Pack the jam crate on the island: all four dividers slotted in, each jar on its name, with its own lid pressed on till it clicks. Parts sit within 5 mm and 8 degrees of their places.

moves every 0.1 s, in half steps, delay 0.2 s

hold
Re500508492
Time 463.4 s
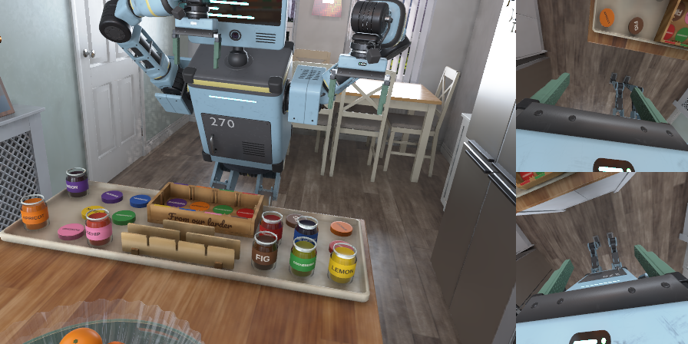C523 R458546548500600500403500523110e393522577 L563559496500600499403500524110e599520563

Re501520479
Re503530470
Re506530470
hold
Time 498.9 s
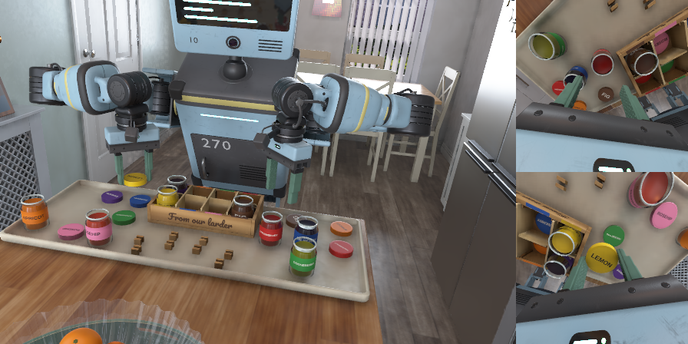C523 R438600466500600500414500449053e375557503 L524598447499600500443499582068e596556477

R548508504500492497500 L532532483
R524512501500496497500 L511522494
R506506500 L501508499
hold
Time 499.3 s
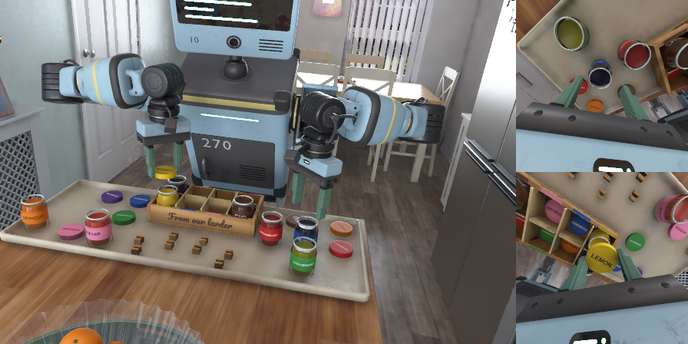C523 R452598467500600500418500443053e383556498 L535604441499600500443499582068e601561479

hold
R500516500 L500504500
R500534500 L500510500
R499538499 L500514500501500499500
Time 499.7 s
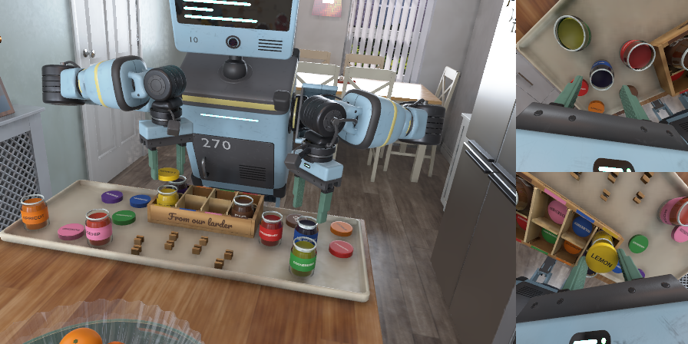C523 R452599467500600500418500443053e383557498 L535604441499600500443499582068e601561479

R499534499 L499516499
R500528500 L499516499499500499500
R501524501e496504502 L500518500
R500524503 L500516500
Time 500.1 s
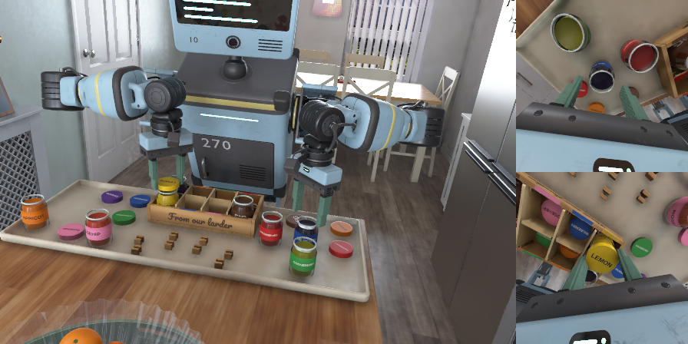C523 R452607466500600500418500443053e382561497 L534608441500600501443499582068e601562479

R500524500 L500516500
R500532500 L500514500
R500536500 L501514499
R501536501 L500512497
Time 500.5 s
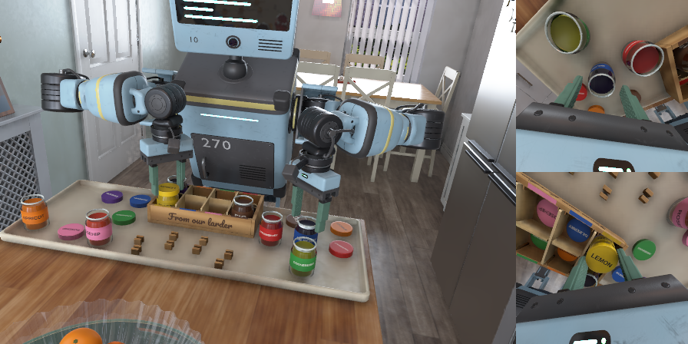C523 R452609466500600499418500443053e382561497 L534611442500600500443500582068e601564479

R501534501 L500510497
R501518501 L498508496
R501504501 L500508497
R501500501
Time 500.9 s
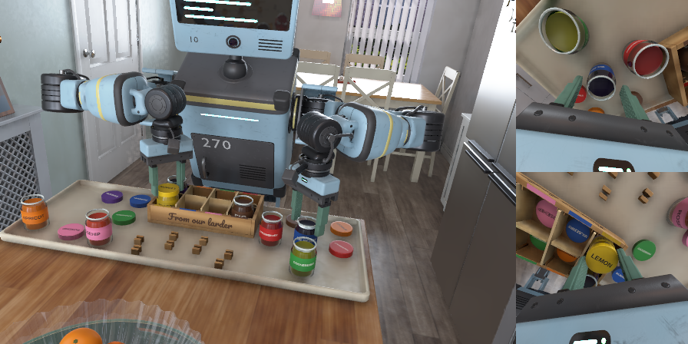C523 R452609466500600498418499443053e382561497 L534613442500600500443500582068e601565479

hold
hold
R501500501501500499515 L500500500500500500472
hold
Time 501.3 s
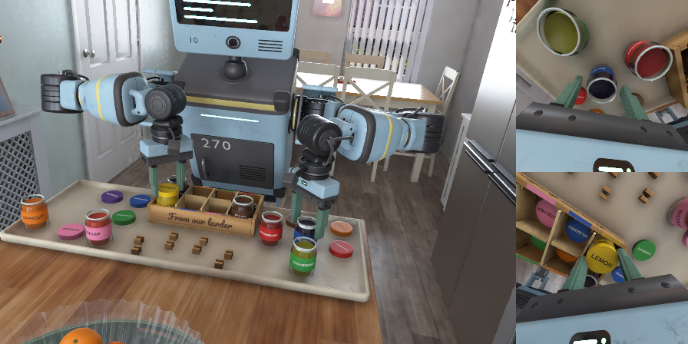C523 R452609466500600499418500443053e382561497 L534614441500600500443500582068e601565479

hold
L500500500
R497496500 L500496500
R493474499 L500472500e500484503
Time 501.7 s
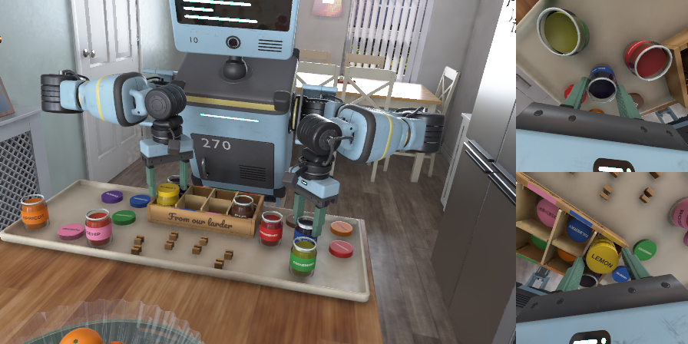C523 R453609467501600500418500443068e382561497 L535614441500600500443500582051e601565479

R483452495500504500500 L499442499e493468502
R451454487500514500500 L493416502
R417472480501522501500 L482408508
R400482475500526500500e450494541 L455414516
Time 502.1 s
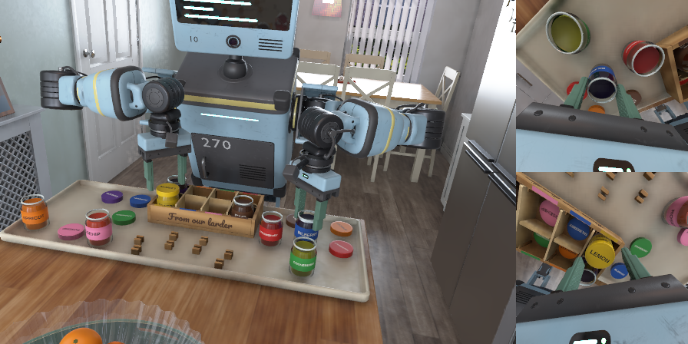C523 R450602466501600500417500445068e379559500 L534606441500600500443500582051e600560479

R399494474500526500500 L430438522
R399498474499526501500 L415458530
R399500474499526501500 L408472531e431468474
R399500474500528500500 L403482533e427470476
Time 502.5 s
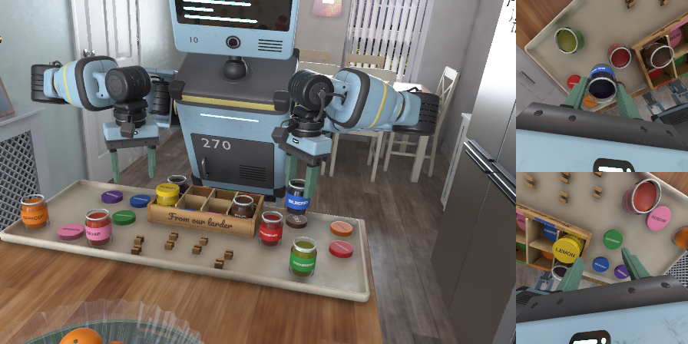C523 R429599460501600500408501461068e369559509 L523590445500600500443500582051e590552475

R399502474500528500500 L402490534e424474478
R400504475501526501500 L403494533e424480481
R399506474500526503500 L403498533e417484483
R401508474499526501500 L402500534e415486486
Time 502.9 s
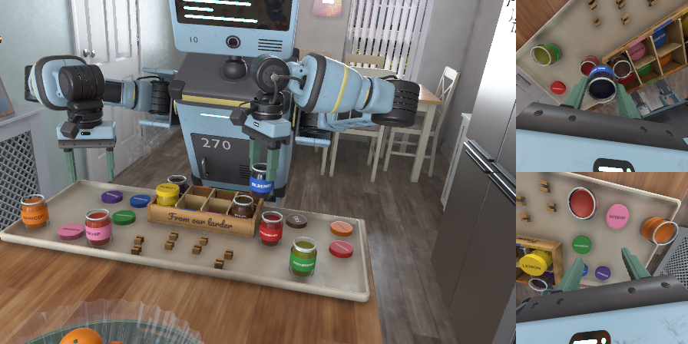C523 R407599454501600500402501481068e362561516 L503587452500600500443500582051e574546470

R404514476499526501500 L402502534e411488490
R424520481499520501500 L405504532e414490496
R450524486500514500500 L410510531e418494500
R476516494 L430516525
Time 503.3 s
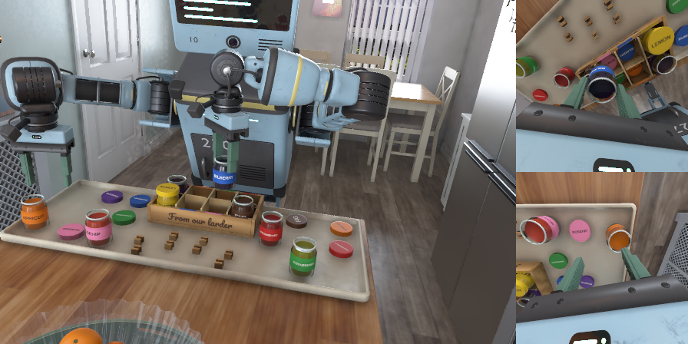C523 R386602449500600500400500500068e359563519 L482587459500600500443500582051e555544467

R493506499 L454520517
L478516509
hold
hold
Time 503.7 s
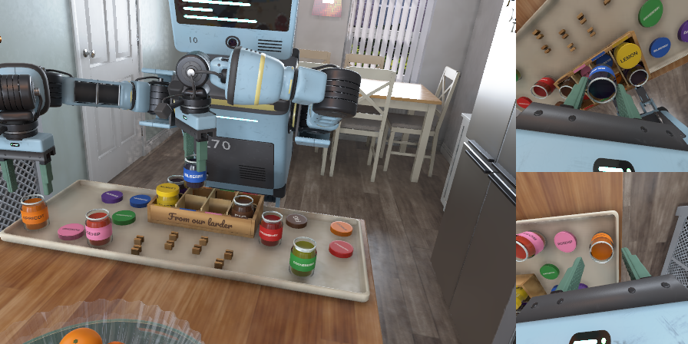C523 R381605448500600500400500504068e358564520 L468591464500600500443500582051e544544467

hold
R500510500 L500520500
R500520500 L501544501
R500526500 L501558501
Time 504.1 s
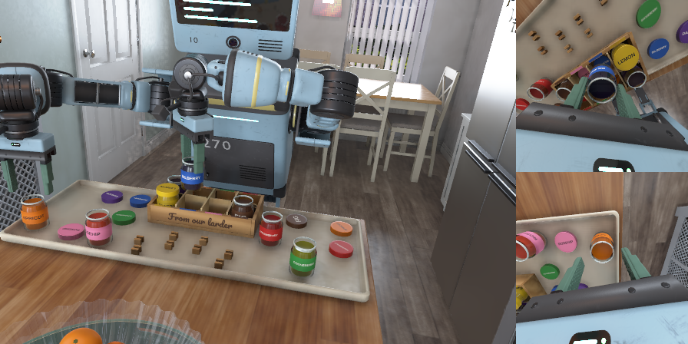C523 R382605448500600500400500504068e358564520 L468591464500600500443500582051e544545467

R501528499 L501560499e504528490
R500528500 L500558500e503526491
R500524500 L500550500e503518494
R500516500 L501540501
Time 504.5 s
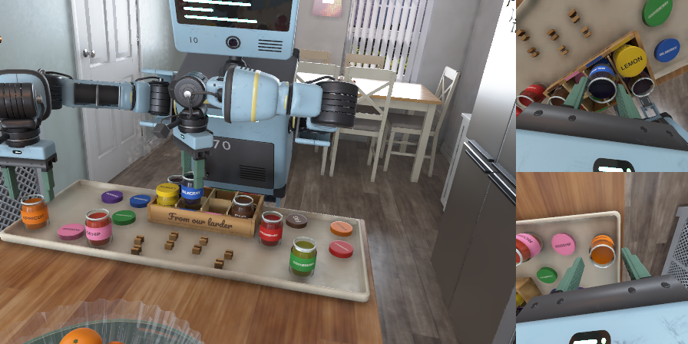C523 R382610448500600500400500504068e358567520 L468604464500600500443500582051e545552465

R501512501 L500528500
R501508501
L499502501
hold
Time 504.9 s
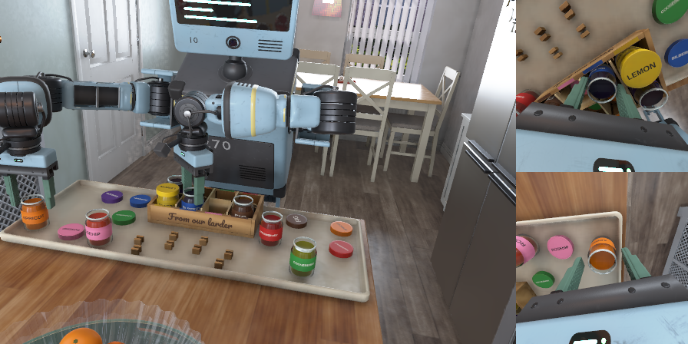C523 R382614448500600500400500504068e358568520 L468612464500600500443500582051e545554464

R500500500499500501472 L500502500500500500517
hold
hold
hold
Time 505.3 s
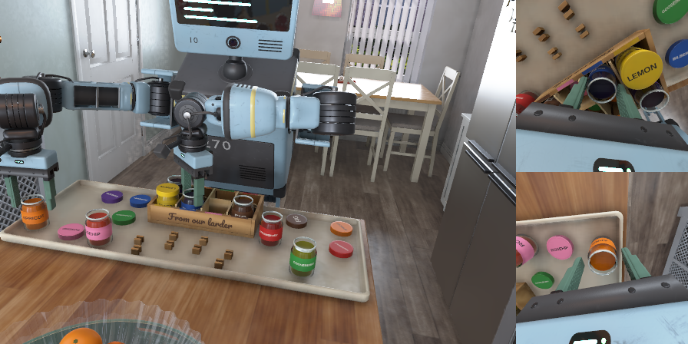C523 R382614448500600500400500504056e357568520 L468612464500600500443500582066e545554464

R500494500 L500494500
R506472503500498500500 L503468500
R521450506499496499500 L508442494
R552442518500490500500 L539444473
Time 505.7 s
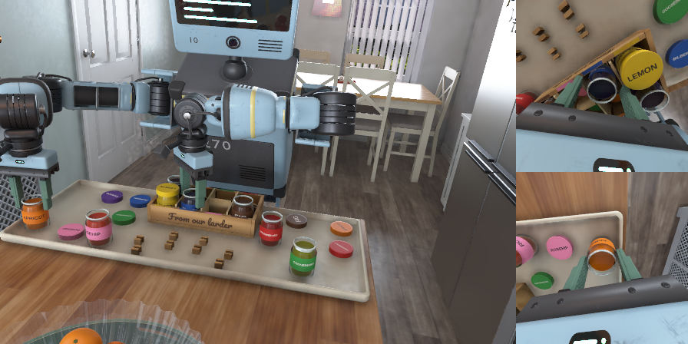C523 R382613448500600500400500504051e358567520 L468611464500600500443500582068e545553464

R579446527500484500500e510474493 L571462451
R593456529500480500500e512474490 L590480436
R596464532501480499500e516476485 L593490433e578504504
R596470535503480500500 L590496436e575508507
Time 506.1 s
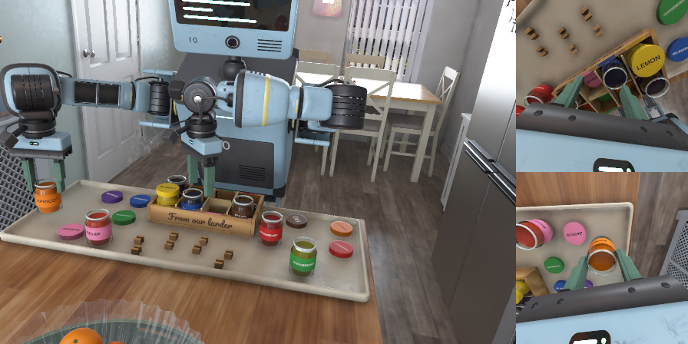C523 R394602452500600499400500495051e359562519 L478601457500600500443500582068e557551465

R595470534500480500500 L587494436500500500500e570506510
R597472534500480500500 L591498435
R597474534501480499500 L591500435
R597476534501480499500 L590502433
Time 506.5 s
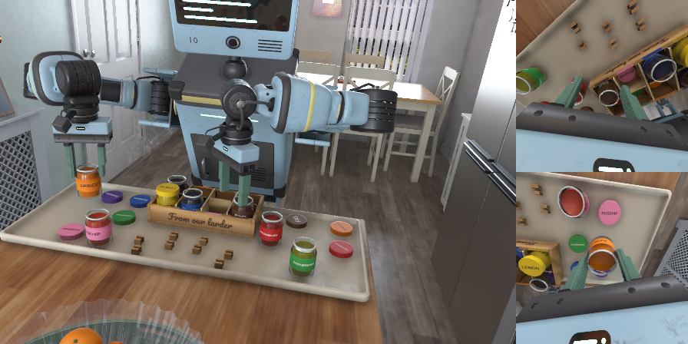C523 R414596459500600499402499480051e365558514 L498600443499600501443499582068e572553467

R597476534500480500500 L590502433e547510514
R597478534500478500500 L588506435e542508514
R599478535501478499500 L586510441e537512513
R599482535501480499500 L571520451
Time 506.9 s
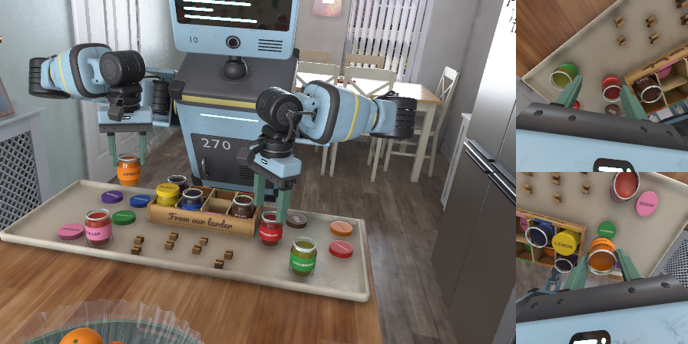C523 R435591467499600500406499466051e374553506 L517600429499600501443499582068e583556470

R599486535500480500500e563474465 L550522464
R597492534500480500500e567476467 L522516482
R590500532500480500500e568484468 L507506496
R570514525500484500500e551498474 L500500500
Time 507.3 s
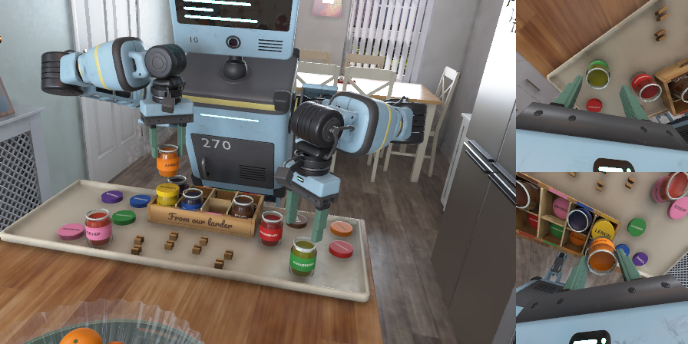C523 R457587474500600500413499451051e388548498 L531604419499600501443499582068e587559471

R547524517500490500500e533504482
R523518508
hold
hold
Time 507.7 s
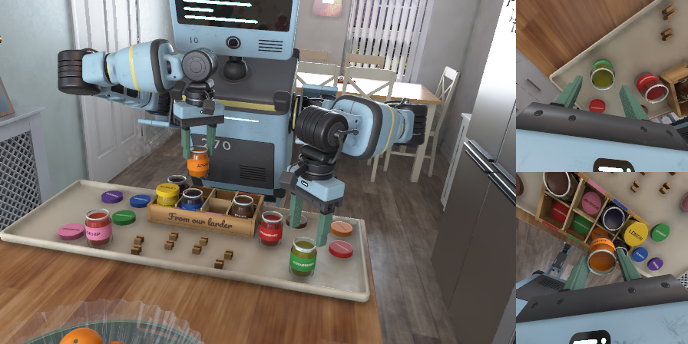C523 R470591479499600500418499443051e396548494 L531604419499600500443499582068e587559471

hold
R497520500499498499500 L499510501
R497544500 L497520500
R497560500501500499500 L497528500
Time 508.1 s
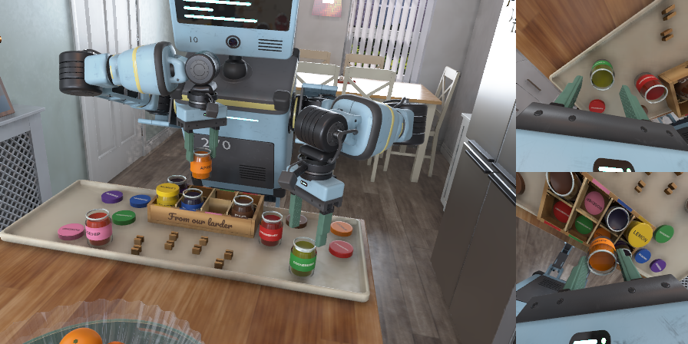C523 R471591479500600500418499443051e396549494 L531604419500600500443500582068e587559471

R500562500 L499528499
R500558500 L501528499
R500550500e498520496 L501524501
R500538500 L500518503
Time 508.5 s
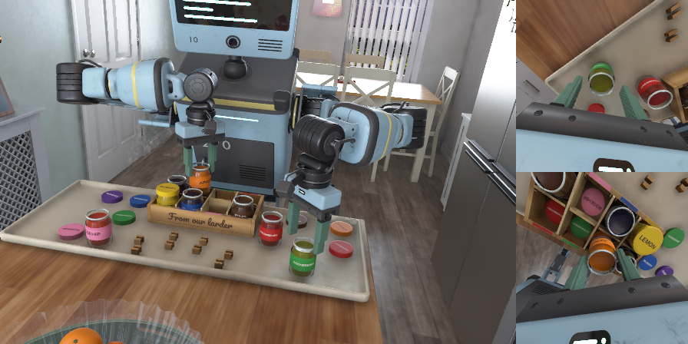C523 R470604479500600500418500442051e394557492 L530610419500600500443499582068e587562470

R499526501 L499514501
R500514500
hold
hold
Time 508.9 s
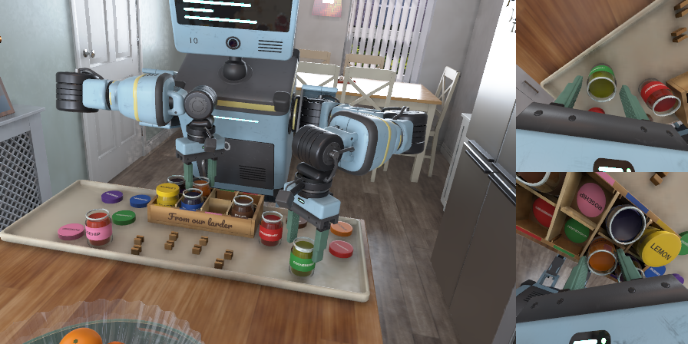C523 R470612479500600500418500442051e394559492 L530614419500600500443500582068e588564470

R500502500500500500517 L501500499500500500473
hold
hold
hold
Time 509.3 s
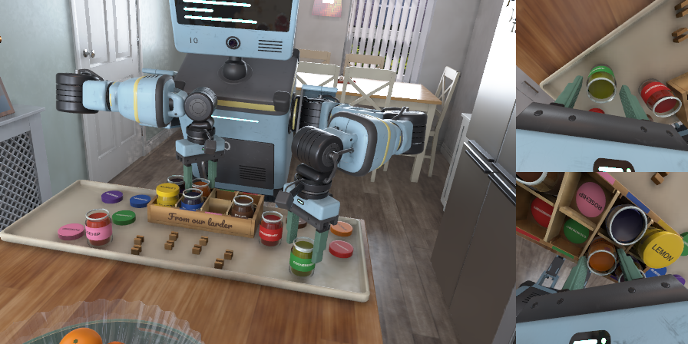C523 R470612479500600500418500442067e394559491 L530614419500600500443500582054e588564470

R500494500 L499494501
R500470500 L497468503e500478506
R493446502 L493436507
R462444506500502500500 L481416526
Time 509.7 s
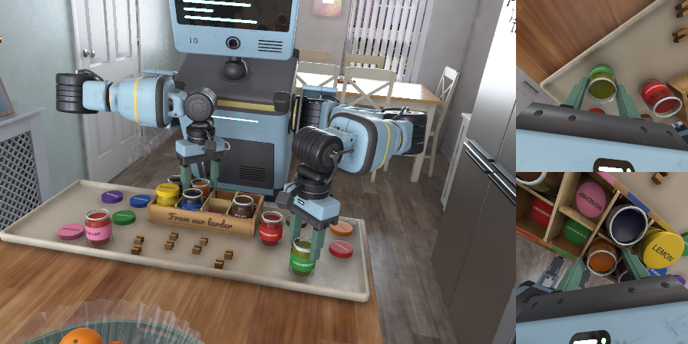C523 R470611479500600500418500442068e394558492 L530613419500600501443499582051e587562470

R423458510500504500500 L465416546
R401472512500506500500 L448428564
R394484513500508500500e413500561 L439444577e485462505
R397490513500508500500e417506565 L436464583
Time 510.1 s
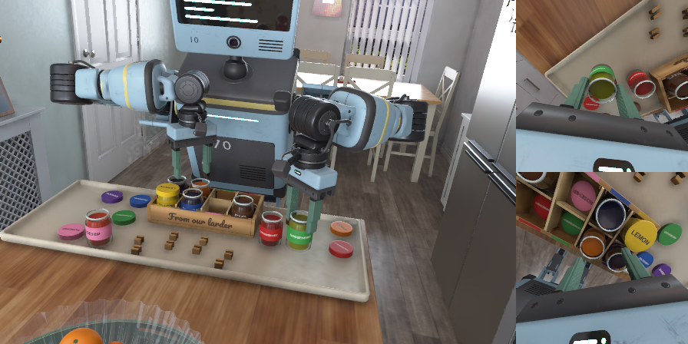C523 R459601480500600500417500444068e382555499 L525596426499600500443500582051e585554471

R397492513500506500500e422512569 L434474586
R397498513501506501500e427516572 L431484589
R396502512501506501500e430520577 L431488589
R397508513500506500500e436528580 L431492591
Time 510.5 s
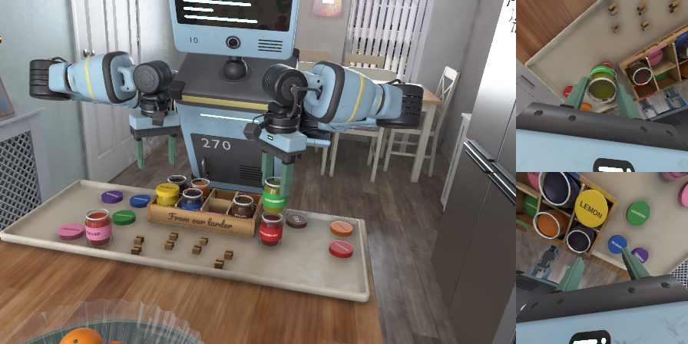C523 R437599483501600499414500449068e364557514 L511589444500600500443500582051e581548471

R404514512500506500500e450526574 L431494589
R425524510500506503500 L431498589
R454530506 L435504584
R479522502 L447512568
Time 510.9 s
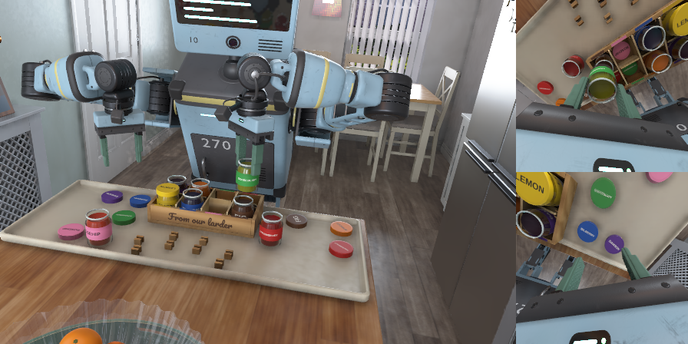C523 R416601485501600500412501453068e353563530 L496588463500600500443500582051e570543470

R494508500500500500500 L463518548
L482514525
hold
hold
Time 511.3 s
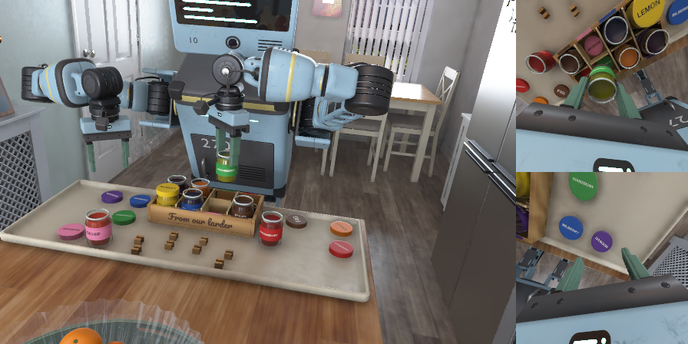C523 R411605486500600500412500453068e351565532 L486591476500600500443500582051e562542469

hold
R500520500 L500520500
R500542500 L500544500e501516493
R500560500 L501560499e501522490
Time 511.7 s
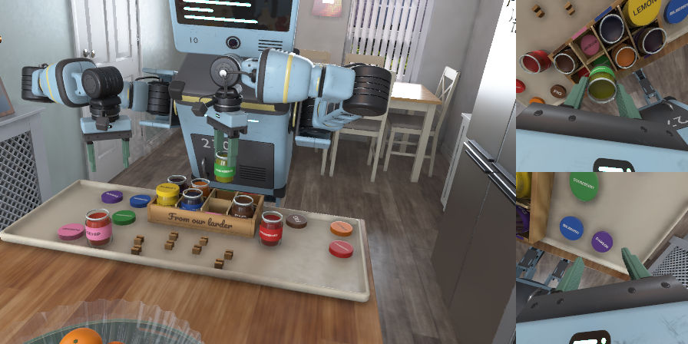C523 R412605486500600499411500453068e351565532 L486591477500600500443499582051e562542469

R500566500 L500560497e498524490
R500564500 L500556500
R500556500 L499550501
R500540500 L499538501
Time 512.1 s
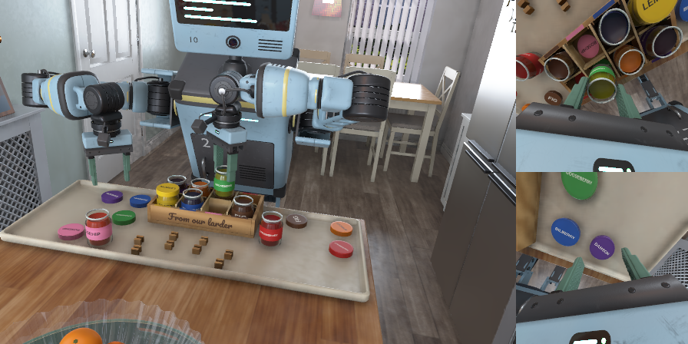C523 R412618486500600500411500453068e350571532 L486604476500600501443499582051e562548466

R500528500 L500528500
R500514500 L501514501
hold
hold
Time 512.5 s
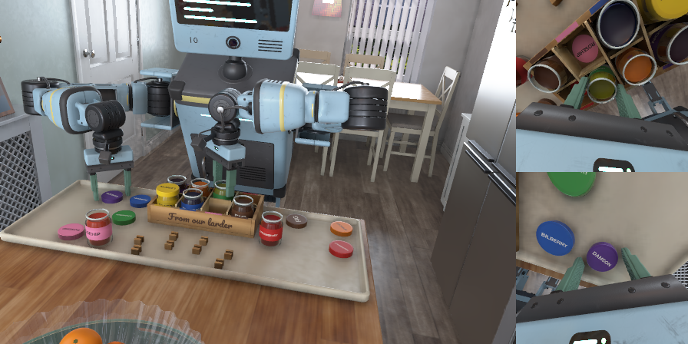C523 R412626486500600500411500454068e350574532 L485612476500600501443499582051e561551465

R500500500500500500474 L500502500500500500517
hold
hold
hold
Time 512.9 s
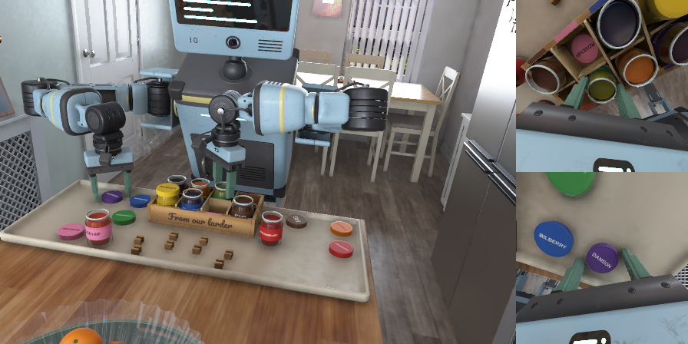C523 R412626486500600500411500454060e350574533 L485612476499600500443499582062e562551465

R501496501 L500494500
R507472498 L500472500
R518448498500498500500e511470483 L504448496
R542436496500496500500 L522438477500508500500
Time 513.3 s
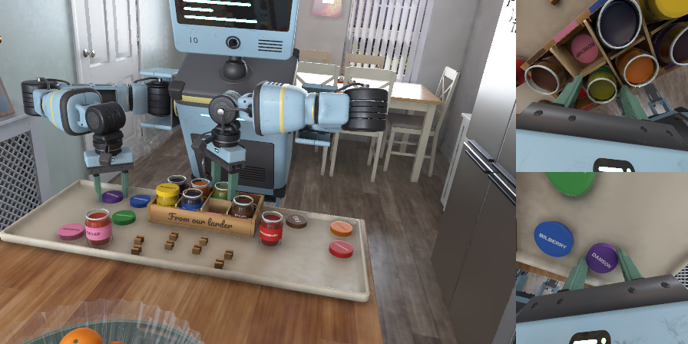C523 R412625486500600500411500454053e351573532 L486611476500600501443499582068e562550465

R566434494500494500500 L542444455500516500500
R582438492500494500500 L559464437500522500500
R586442490500494500500e554458430 L565482427500526500500
R587446491500492500500e561456431 L567494426500526500500e558524511
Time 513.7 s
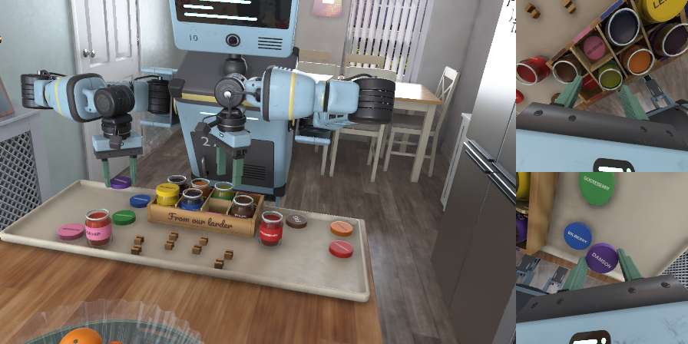C523 R422612485500600499413500451053e357565521 L492599470499600500450499586068e570548468

R589448493500492500500e567458434 L567500426500526500500e553516514
R590454491500492500500e570462440 L565506427499526499500e547518511
R587466491501492499500e572468444 L561518431499524499500e540524510
R569488493501494499500 L545530452500518500500
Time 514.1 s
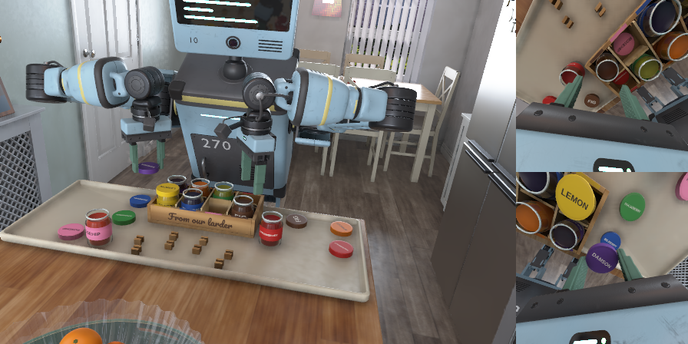C523 R441600483500600499416499446053e372556507 L506598454499600501467499595068e582552471

R548508496 L527534471500512500500
R521512498499498499500 L509522487
R506506500
hold
